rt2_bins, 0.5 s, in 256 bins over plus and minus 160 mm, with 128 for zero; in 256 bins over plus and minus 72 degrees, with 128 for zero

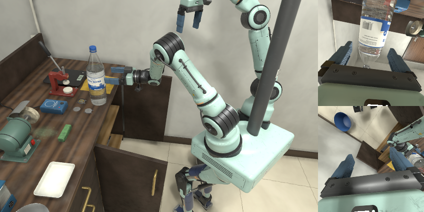R 296 31 1219, 0 0 -100, 0 100 0, 94. L 510 308 958, 74 66 -10, -66 75 0, 94. Camera -327 770 1548, 55 -54 -63, -65 -76 8

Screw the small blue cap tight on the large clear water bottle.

0 128 128 128 128 128 128 0 127 129 122 131 125 128 0
